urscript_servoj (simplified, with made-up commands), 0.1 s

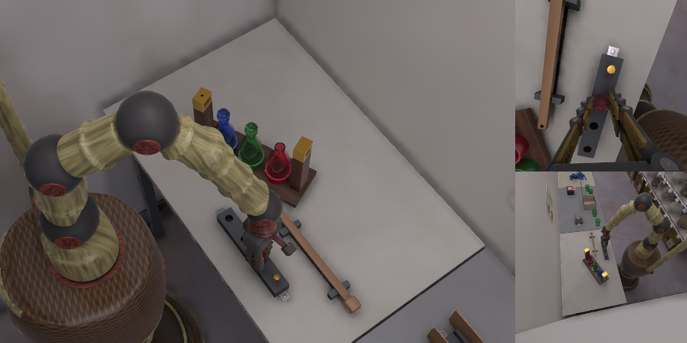R joints 15 5 40 110 0 25 -138, 439 -107 56, 0 0 -100, -84 -54 0, 33. Torso joints 270. Base. Camera 178 -769 1756, 17 46 -87, 95 -33 1
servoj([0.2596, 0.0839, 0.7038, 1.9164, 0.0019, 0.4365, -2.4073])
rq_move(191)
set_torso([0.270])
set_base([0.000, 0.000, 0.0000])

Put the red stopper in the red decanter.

servoj([0.2594, 0.0545, 0.6841, 1.9293, 0.0017, 0.4721, -2.4069])
rq_move(207)
